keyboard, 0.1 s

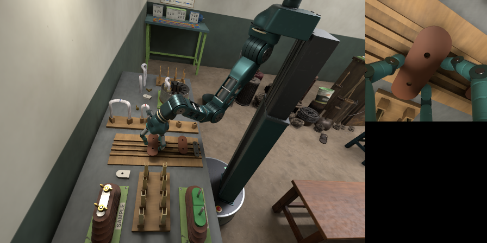R -24 642 589, 0 100 0, 100 0 8, 58, tips 0 -45 153, 29 17 153, -29 17 152. Base. Camera 699, 10 64 76, 99 -16 0

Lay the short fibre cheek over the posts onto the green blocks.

> d7 r20 s11 x15
